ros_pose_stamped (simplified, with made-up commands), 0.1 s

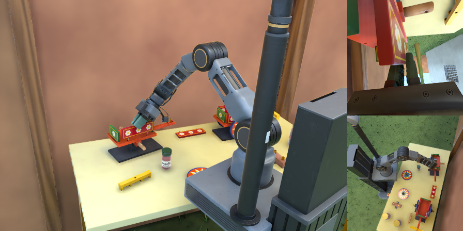R 576 133 920, 4 71 -71, -100 5 0, 9. Base. Camera -498 811 1585, 70 -57 -44, -62 -79 4
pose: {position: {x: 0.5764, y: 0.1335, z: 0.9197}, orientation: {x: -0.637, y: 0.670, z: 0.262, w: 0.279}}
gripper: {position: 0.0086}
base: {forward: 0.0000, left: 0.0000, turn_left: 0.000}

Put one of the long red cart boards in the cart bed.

pose: {position: {x: 0.5768, y: 0.1340, z: 0.9198}, orientation: {x: -0.637, y: 0.670, z: 0.261, w: 0.278}}
gripper: {position: 0.0000}
base: {forward: 0.0001, left: 0.0000, turn_left: 0.000}
